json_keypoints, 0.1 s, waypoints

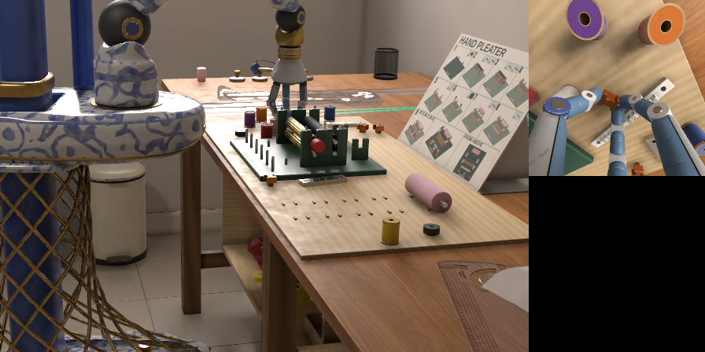R 427 262 840, 0 0 -100, 80 60 0, 19, tips 0 -30 149, 9 6 147, -9 6 148. Base. Camera 325 -1908 1338, 2 96 -29, 100 -2 2
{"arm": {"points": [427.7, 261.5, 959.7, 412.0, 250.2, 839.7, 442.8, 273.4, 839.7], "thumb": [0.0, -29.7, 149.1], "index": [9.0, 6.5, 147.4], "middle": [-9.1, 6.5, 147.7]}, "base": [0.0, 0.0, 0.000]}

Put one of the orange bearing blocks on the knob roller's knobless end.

{"arm": {"points": [431.9, 231.2, 1003.1, 416.5, 226.9, 883.6, 438.9, 233.1, 882.7], "thumb": [0.0, -24.3, 147.8], "index": [7.1, 0.6, 145.3], "middle": [-7.2, 0.9, 146.1]}, "base": [0.2, -0.3, 0.000]}
